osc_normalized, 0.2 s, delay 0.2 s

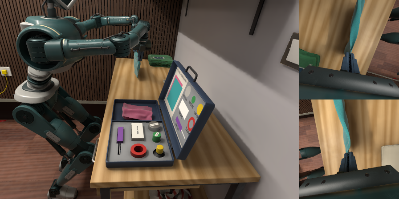R 472 145 149, -3 25 -97, 100 10 0, 3. L 452 372 150, 4 -26 -96, -100 -10 -1, 3. Base. Camera 374 -997 474, 14 87 -47, 99 -11 8

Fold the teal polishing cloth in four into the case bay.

[0.215, -0.263, 0.023, 0.018, -0.041, 0.294, 1.00, -0.027, -0.356, 0.021, 0.013, -0.050, 0.292, 1.00, 0.000, 0.000, 0.000]
